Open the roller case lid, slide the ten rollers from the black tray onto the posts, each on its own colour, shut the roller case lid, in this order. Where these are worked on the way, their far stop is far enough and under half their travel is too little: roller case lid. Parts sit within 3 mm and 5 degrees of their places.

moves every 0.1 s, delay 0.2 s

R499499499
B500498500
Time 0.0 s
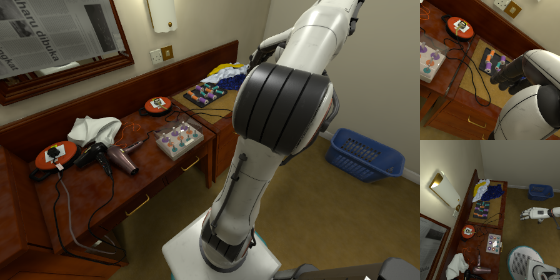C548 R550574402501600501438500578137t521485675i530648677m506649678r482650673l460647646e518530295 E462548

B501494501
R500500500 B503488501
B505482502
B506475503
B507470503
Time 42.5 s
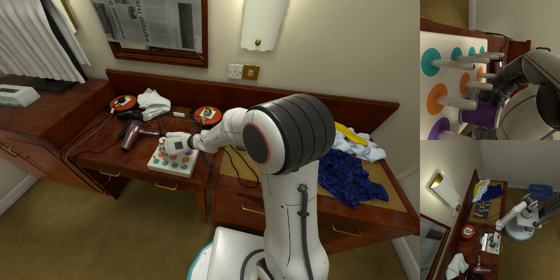C548 R450661391477564573404500470043t521534677i534599678m508598678r486558587l469556579e523540293 E513548

R501498498r500500503l500500502
R502495495r500500503l501500502
R505488490499500500500r500500503l501500502
R511479483498500501500l501500502
R522476479495501504500l500500502
R536476480491503507500l500499501
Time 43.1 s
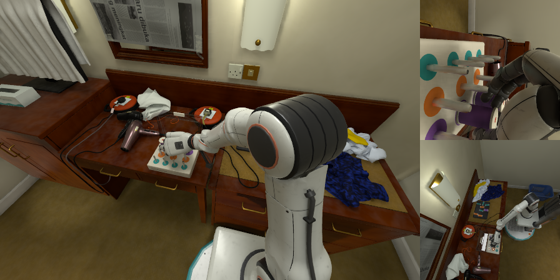C548 R451657388477565573404499470044t521534677i534599678m509599678r486557593l470556583e525538290 E513548

R549482485486505509500
R558489491482506509500
R564495496479507508500
R567500500478507507500
R567503505478507506500
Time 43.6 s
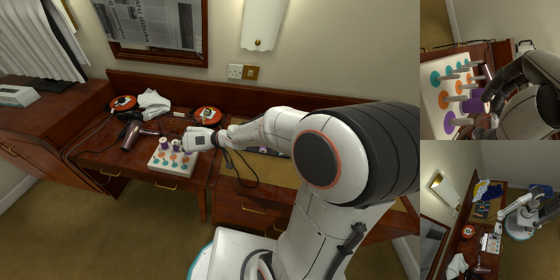C548 R475648379471576559404480480044t521534677i534599678m509599678r486557594l469555584e536532279 E513548

R567504510478506504500
R565506514480505501500
R564508517481504499500
R564508520482503498500
R564509523484502496500
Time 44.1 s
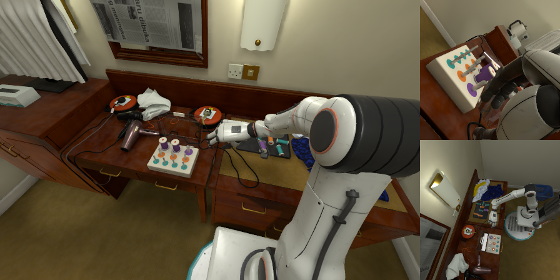C548 R510651382468590529406467500044t521534677i534599678m509599678r486557594l469555584e546536288 E513548

R562509524485502494500
R560509525486501493500
R561509526488501491500
R561510526489501488500
R557509524490501487500
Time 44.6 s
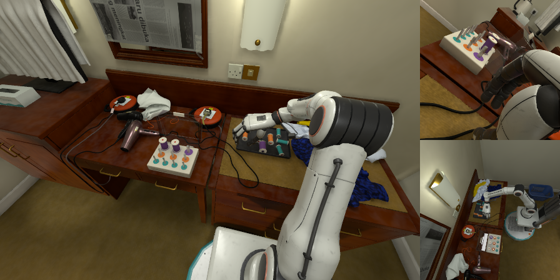C548 R540655392474596505404474510044t521534677i534599678m509599678r486557594l469555584e560550307 E513548

R551508521492501487500
R540506516494501489500
R526503510496502492500
R513501505499501495500
hold
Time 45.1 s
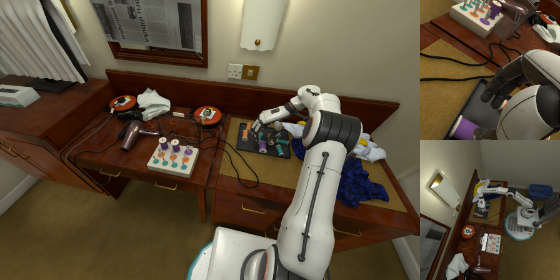C548 R571660403494599487401496515044t521534677i534599678m509599678r486557594l469555584e569568320 E513548

hold
hold
R500513499500500499500
R500526498
R500528498
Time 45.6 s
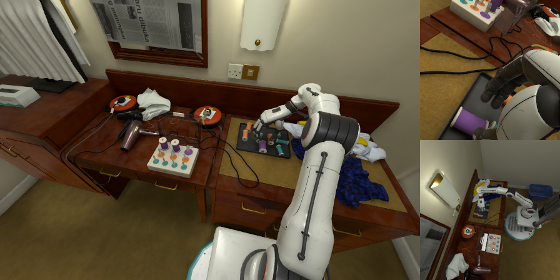C548 R573661404497599487401500515044t521534677i534599678m509599678r486557594l469555584e570570322 E513548

R500520499
R500515498
R500513498
R500509499
R500506499
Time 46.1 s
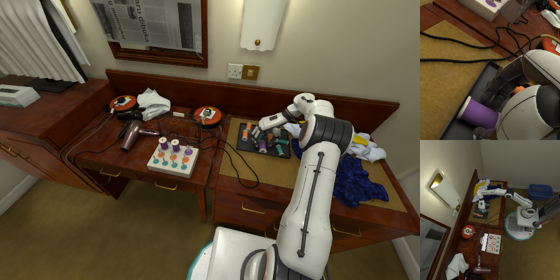C548 R573673404498599486401500515044t521534677i534599678m509599678r486557594l469555584e571574324 E513548

R500502500
hold
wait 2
Rt500505500i500495500m500495500
hold
Rt500505500i500494500m500495500
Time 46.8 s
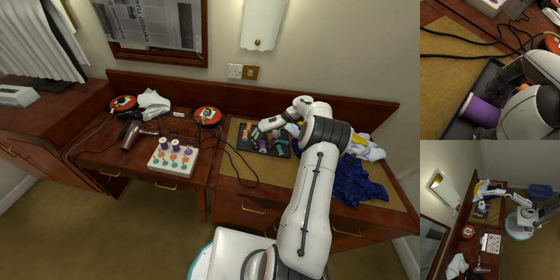C548 R573676404498599486401500515044t521534677i534599678m509599678r486557594l469555584e571576325 E513548

Rt500504500i500494500m500495500
Rt500499500i500499500m500495500
Rt500501500i499498500m500499500
Rt500506499i499497499m500499499r500500499l501500499
Rt501511498i499495499m499498499r500500496l501501497
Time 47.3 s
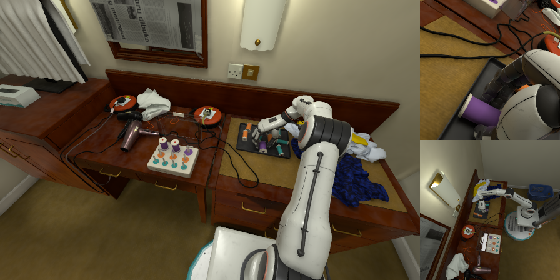C548 R573676404498599486401500515033t521538677i534592679m509592678r486557594l469555584e571575324 E513548

Rt501512497i499495498m499496498l501501496
Rr500500496l501501496
R500497499t501511497i499493498m500495498r500500496l501501496
R500492499r500501496
R498483498501500502500r500501496l500501497
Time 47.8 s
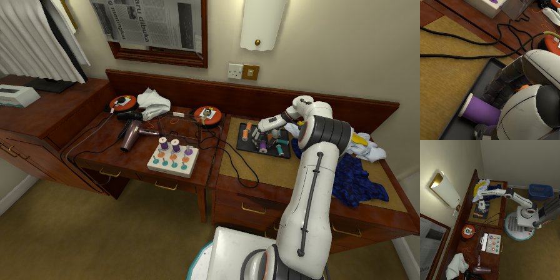C548 R573676404498599486401500515032t521540677i533592678m509592678r486557590l470556580e571575324 E513548

R493474497503499504500t501511498r500501496l500501497
R483469494508498509500
R469469491515498517500r500501496l500501497
R459475488520499521500
R454481487523501521500
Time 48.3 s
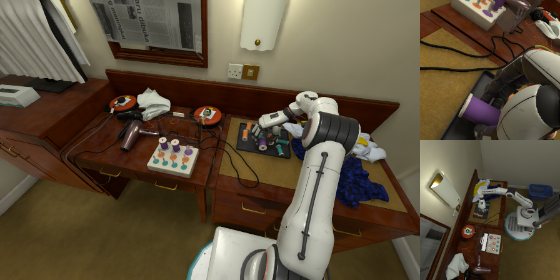C548 R569666403491599492401492513031t521540677i533592678m509592678r486558584l470558575e570568320 E513548

R451485488524503520500i500494499r499502498l500501499
R449486488524506517500
R446486487524508513500
R441486486526509508500
R438486486526510504500
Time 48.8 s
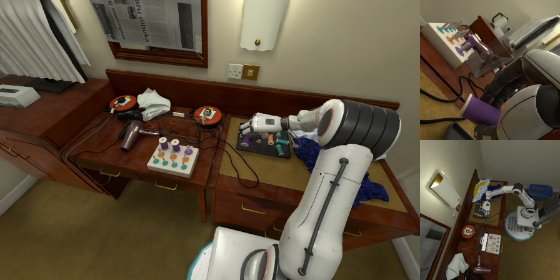C548 R542654400460585535411455504031t521540677i534592678m509592678r486560580l469560573e565551306 E513548

R438486486526509498500
R437486485526507493500
R436487485525505489500
R437487486525504487500
R439487486524502484500
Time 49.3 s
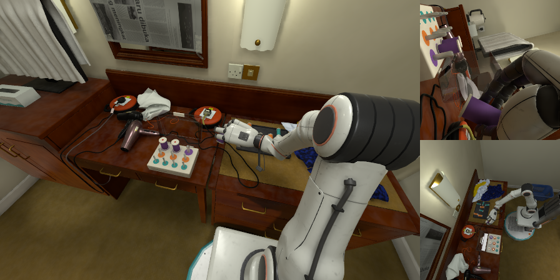C548 R513646396466559573412452497031t521540677i534592678m509592678r486560580l469560573e549538292 E513548

R440488486523501483500
R445488487520500484500
R449489488518499484500
R463492490513499488500
R478495493508499493500
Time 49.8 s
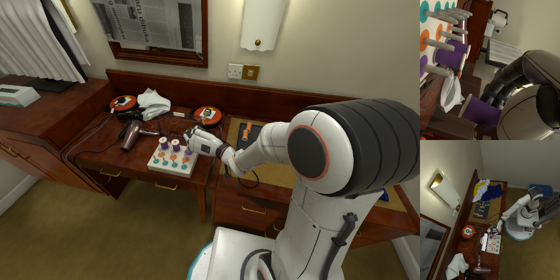C548 R478637390485526596402486489031t521540677i534592678m509592678r486560580l469560573e534533281 E513548

R490497497
hold
R500499499500499500500
hold
R500500499
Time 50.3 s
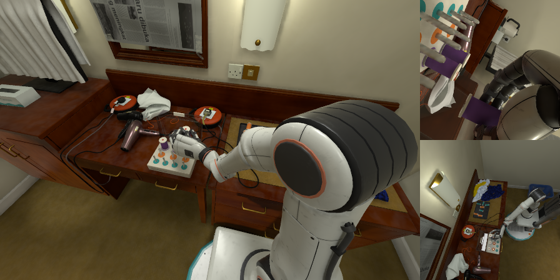C548 R467634387488514598401500488031t521540677i534592678m509592678r486560580l469560573e529533279 E513548

R500507499
R500517499
R500522498
R500523497
R501519498
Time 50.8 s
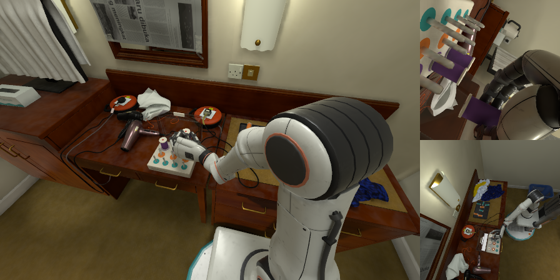C548 R466638387488514598401500487031t521540677i534592678m509592678r486560580l469560573e528534282 E513548

R501513499
R501508499
R501507499
R500506500
R501506500
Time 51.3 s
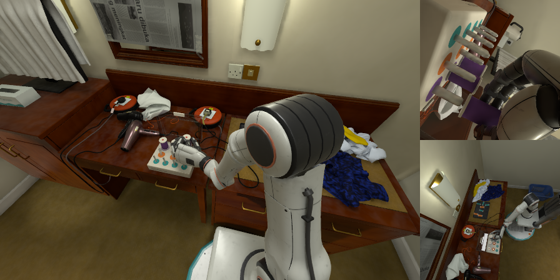C548 R466648387487514598401500487031t521540677i534592678m509592678r486560580l469560573e524539291 E513548

R501506499
R501506499
R500504499
hold
hold
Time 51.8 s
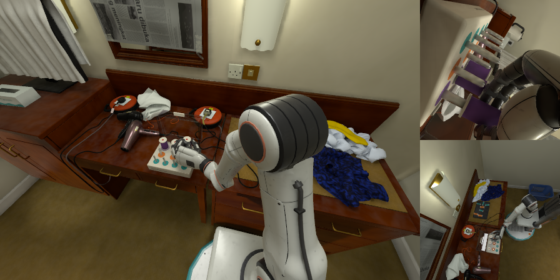C548 R466652387487514598401500487031t521540677i534592678m509592678r486560580l469560573e522541295 E513548

hold
hold
R501504500495500499500
R501510500489500498500
R501511500486500498500
R501512499486500499500
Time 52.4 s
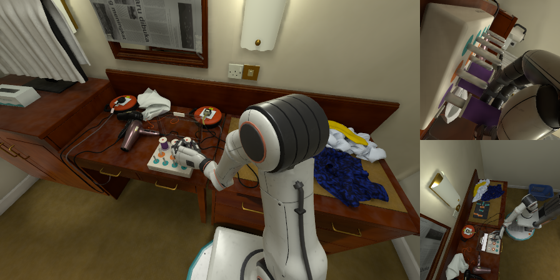C548 R466653387488519597401500487031t521540677i534592678m509592678r486560580l469560573e522541294 E513548

R501511499
R501511499497500500500
R501507498i498493498m500497499r500501499
R501501498
hold
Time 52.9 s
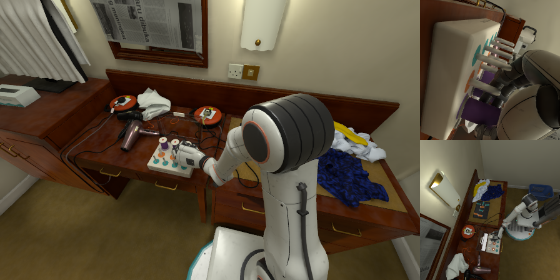C548 R466661387488534593401500487031t521540677i534592678m509592677r486560580l469560573e523540294 E513548

hold
Rt501506499i500496499m500498500
Rt501500500i501500500m500499500
Rt500499500i500501500m500501500
Rt500498500i500502500m500502500
Rt500498500i499502500m500503500
Rt500498500i500503500m500503500
Rt500496500i500505500m500504500r500498505l501497503
Rl500498504
Rm500502500r500498510l501497508
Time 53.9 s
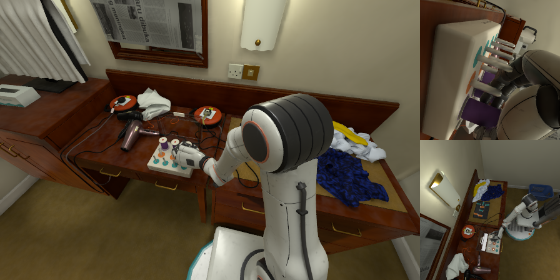C548 R466661387488534593401500487037t521537677i533595679m509595678r486561579l469560572e523540294 E513548

Rt501500500m500501500r500498507l500499505
Rm500501500r500500505
Rr500500503l501500502
Rr500500503l501500502
Rl501500502
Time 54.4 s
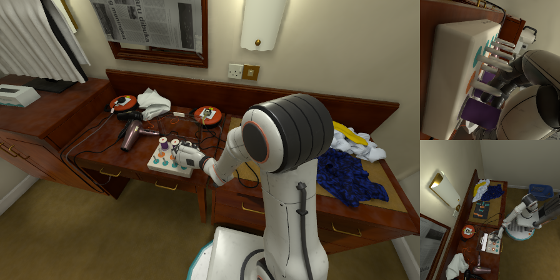C548 R466661387488534593401500487044t521534677i534599679m509598678r486558590l469556580e523540294 E513548

R501497498r500499502l500500502
R501494496l500500502
R502486492
R503474487l501499501
R510467485498501503500
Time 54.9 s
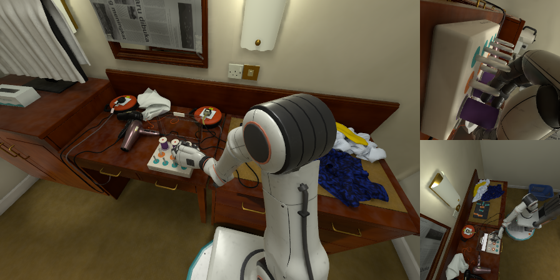C548 R466660386488534593401500487044t521534677i534599679m509599678r486557594l469556583e524540293 E513548

R520465488495502507500
R532471498491503511500
R545479510487504515500
R554486519484505517500
R557491524482504517500
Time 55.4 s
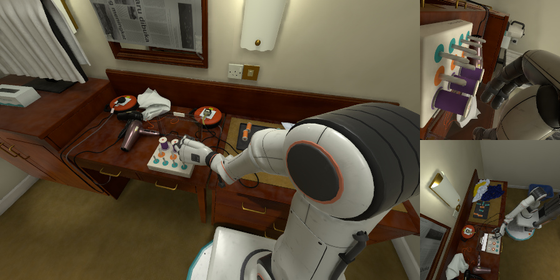C548 R474645381487540591401490490044t522534677i534599679m509599678r486557594l470555584e534531275 E513548

R559495528481503516500
R559498533480502513500
R559501538478500510500
R557505540478498507500
R554508541479497503500
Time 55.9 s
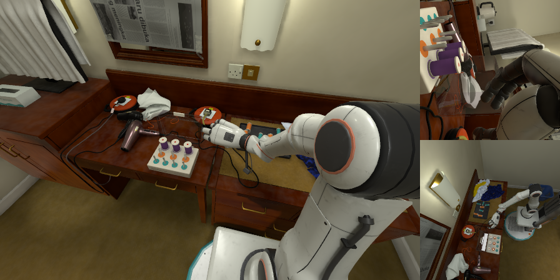C548 R504641393475563574408460503044t522534677i534599679m509599678r486557594l470555584e544533282 E513548

R547510540482497499500
R542511538484497496500
R537511536485498493500
R534512536487500492500
R531512536489500491500
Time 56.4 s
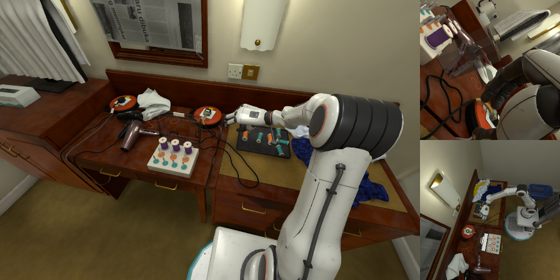C548 R530647413468584543410459512044t522534677i534599679m509599678r486557594l470555584e557547305 E513548

R528512533490501490500
R526512532492503489500
R524512533493503488500
R522512531494504488500
R521512529495506487500
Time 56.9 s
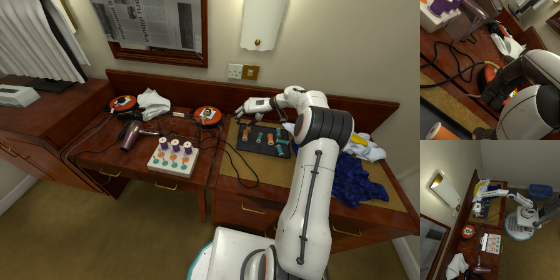C548 R548655431483596522404478520044t522534677i534599679m509599678r486557594l470555584e563567322 E513548

R517509523497505489500
R510505515500504493500
R505502508501502496500
hold
hold
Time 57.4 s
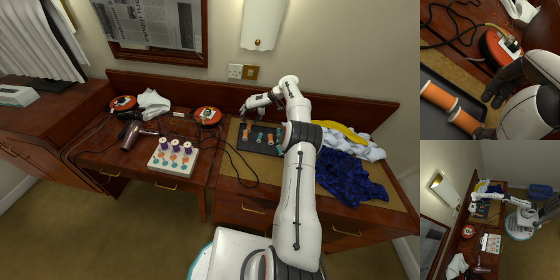C548 R559661444502599512404499529044t522534677i534599679m509599678r486557594l470555584e563586332 E513548

hold
R500512499t500502500i500497500m500499500
R500524499t500503499i500497499
R500527498500501500500t500507499i500496499m500497499r500501498l500501498
R501519499t500501500i500498500m500499500r500501500l500501500
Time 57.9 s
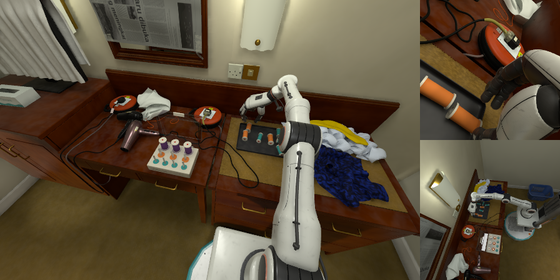C548 R560663445504599513404500529043t522535677i534599679m509599678r486557594l470555584e563587333 E513548

R501515499t500503500i500498500m500498500r500500499l500500499
R500514499t500498500i500500501r500500501l500500501
R500510499i500501500
R500505499i500501500
hold
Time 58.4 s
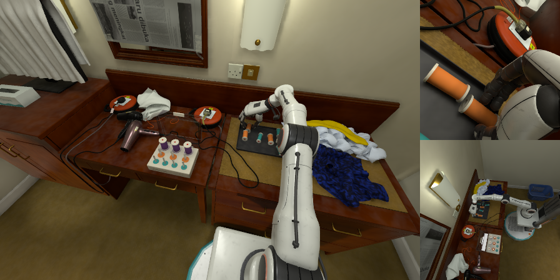C548 R560675445504599513405500530035t522539676i534595678m509596678r486557593l470556584e563591334 E513548

hold
Rt500502500i500497500m500498500
Rt500504500i500495500m500495500
hold
Rt500503500i500495500m500495500
Rt500503500i500495500m500495500
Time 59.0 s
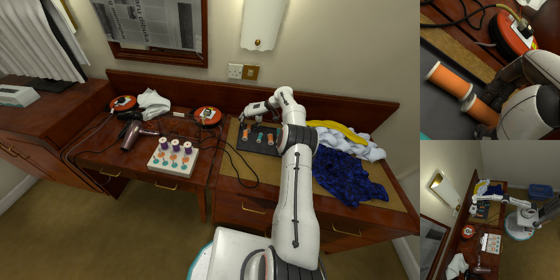C548 R560676445504599513405500530031t522540676i534592678m509592678r486557594l469556584e564591334 E513548

Ri500495500m500495500
Rt500498500i500494500m500499500
Rt500502499i500498499m500499499
Rt500507499i499498499m500498499r500500497l501500498
Rt501512497i499497498m500496498r500500496l501501496
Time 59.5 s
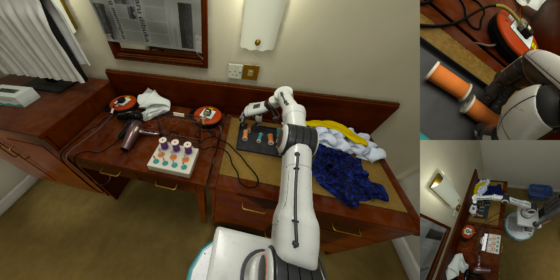C548 R560676445504599513405500530026t522540677i534587679m509588678r486557594l469556584e564591334 E513548

Rr500500496
R500496499t501510498i500495499m500495499r500500496l501501496
R500490498r500500496l501501497
R498476497501499502500i499495499m499495498r500500496l500501497
R494464494503497505500r500501496l500501497
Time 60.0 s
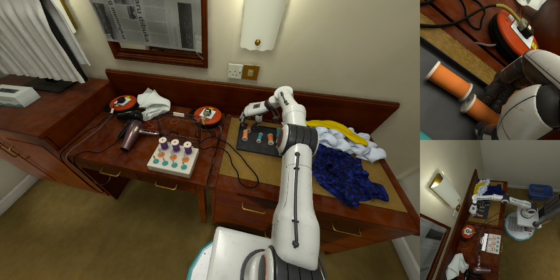C548 R560675445504599513405500530024t522543676i534588678m509588678r486557588l470557579e563591334 E513548

R488456487507495511500
R481453480510494518500r499501496l500501497
R478456477512496521500
R477464478513498520500r499501497l500501497
R476467477514499520500
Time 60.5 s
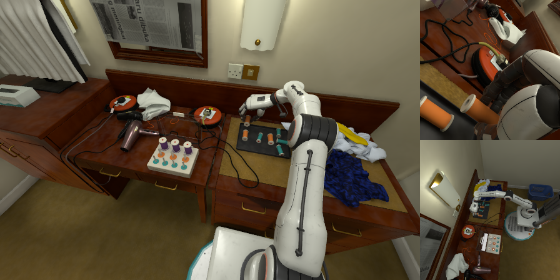C548 R552654439484595525405478522024t522542676i533588678m509587677r486558582l469559575e564576327 E513548

R475468477515501519500r500502498
R473469477516504519500
R471470476517506517500
R470471476517509515500
R468472475518511513500
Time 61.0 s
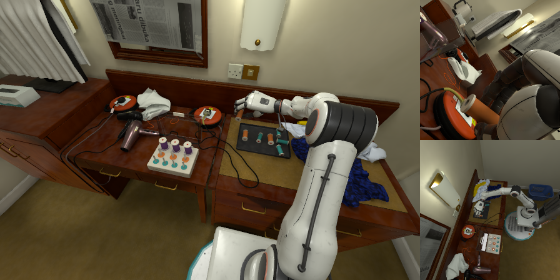C548 R537636429457573552419443512024t522542676i533588678m509587677r486560580l469560572e563556313 E513548

R466475474518513510500
R463477472518516507500
R459481471518517503500
R458485470518518498500
R458490470517518495500
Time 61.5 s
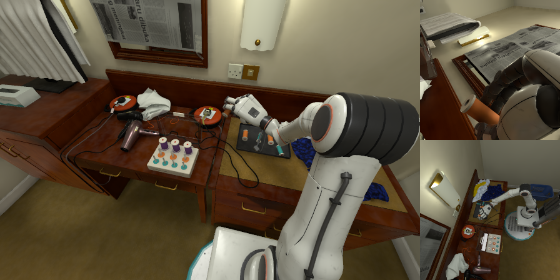C548 R519620416464542583433426508024t522542676i533588678m508587677r486560580l469560572e553541297 E513548

R459494471514517491500
R461498473512516488500
R461501474511515486500
R461503476510514485500
R462507477507514483500
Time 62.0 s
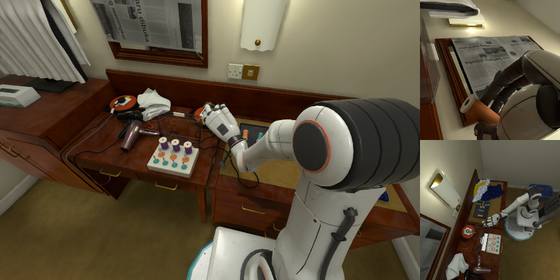C548 R501615404496521598427432511024t522542676i533588678m508587677r486560580l469560572e537534283 E513548

R463514476505514481500
R464519474503513479500
R465523473502514477500
R465526473501515475500
R466527474499515475500
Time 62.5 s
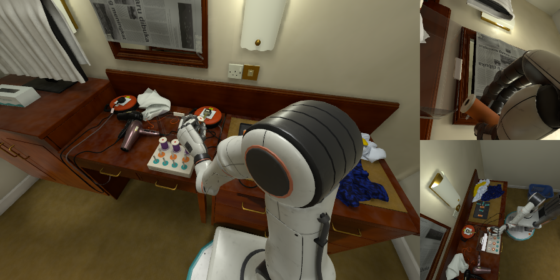C548 R479621389531503595412461529024t522542676i533588678m508587677r486560580l469560572e521535281 E513548

R468525474498515477500
R476519479498512483500
R486512487498507490500
R495505494499503495500
hold
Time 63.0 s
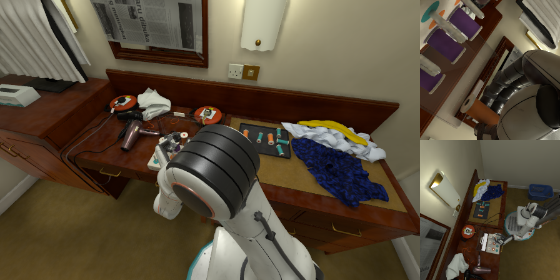C548 R464634376552487584415498553024t522542676i533588678m508587677r486560580l469560572e498544280 E513548

R501499500
hold
hold
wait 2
R502499501
hold
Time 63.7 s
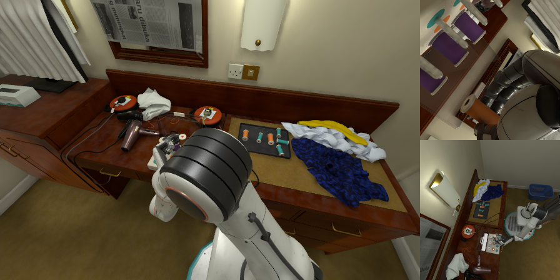C548 R463634375553486583416500554024t522542676i533588678m508587677r486560580l469560572e495546280 E513548

hold
Rt500510497m500496499r500501499
hold
R500504499
R499513498
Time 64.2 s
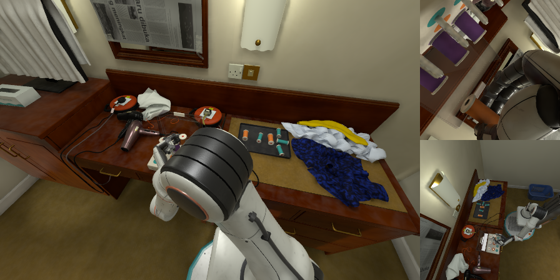C548 R463634375553486583416500554024t522543676i533588678m509588678r486560579l469560572e496546280 E513548

R498521497
R498524497
R498522498
R500517499
R501512499
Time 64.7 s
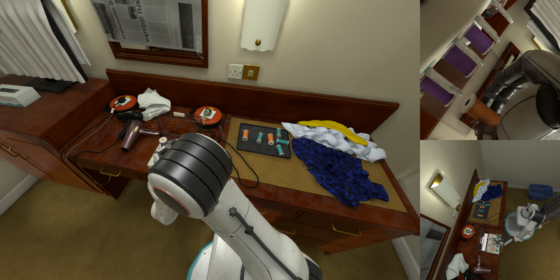C548 R462644374553486583416500554024t521543676i533588678m509588678r486561579l469560572e490551283 E513548

R501508500
R501506500
R501506500
R501506499
R501506499
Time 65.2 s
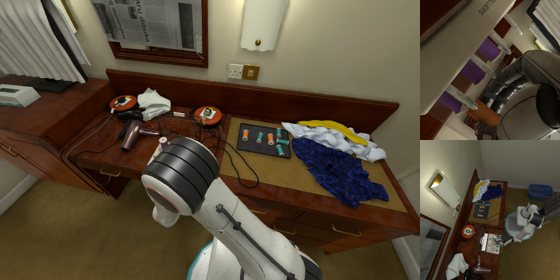C548 R462650374553486583416500554024t521543676i533588678m509588678r486561579l469560572e485556285 E513548

R501506500
R501503500
hold
hold
hold
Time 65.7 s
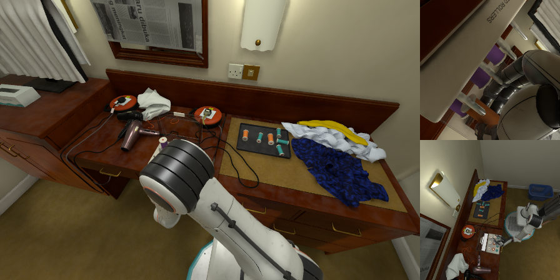C548 R462653374553486583416500554024t521543676i533588678m509588678r486561579l469560572e483559286 E513548

R501501499493500504500
R501502499487500508500
R501502499485500510500
R501503500485500510500
R501502500485500510500
